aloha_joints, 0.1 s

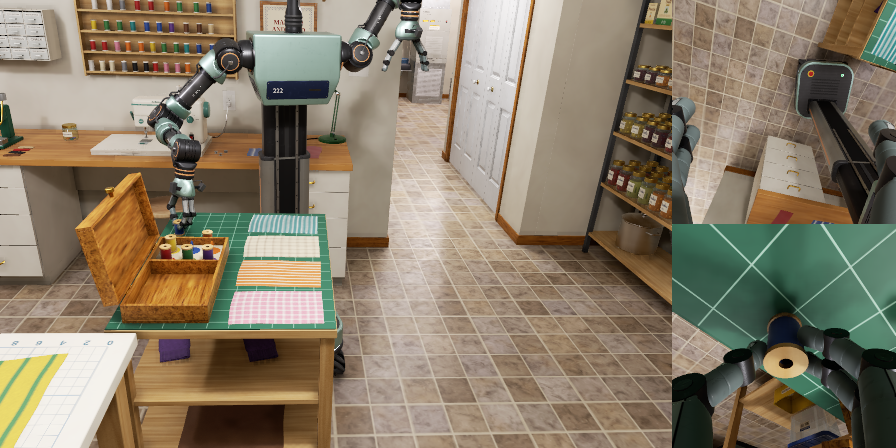R joints -15 45 110 31 -85 -20, 383 -454 899, 13 -19 -97, 82 57 0, 21, tips 0 -20 146, 12 18 146, -12 18 147. L joints 19 147 125 -32 79 -71, 314 326 1371, 0 0 -100, 0 -100 0, 126, tips 0 75 145, 12 -74 147, -12 -74 147. Torso joints 829. Base. Camera 2010 -467 1582, -87 29 -40, 30 95 3
[0.333, 2.561, 2.190, -0.556, 1.378, -1.240, 1.00, 0.000, 0.075, 0.145, 0.012, -0.074, 0.147, -0.012, -0.074, 0.147, -0.259, 0.793, 1.916, 0.546, -1.481, -0.356, 0.16, 0.000, -0.020, 0.146, 0.012, 0.018, 0.146, -0.012, 0.018, 0.147, 0.829, 0.000, 0.000, 0.000]

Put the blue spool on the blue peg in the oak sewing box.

[0.333, 2.561, 2.190, -0.556, 1.378, -1.240, 1.00, 0.000, 0.075, 0.145, 0.012, -0.074, 0.147, -0.012, -0.074, 0.147, -0.263, 0.810, 1.926, 0.560, -1.482, -0.345, 0.05, 0.000, -0.011, 0.143, 0.012, 0.014, 0.145, -0.012, 0.010, 0.145, 0.829, 0.000, 0.000, 0.000]
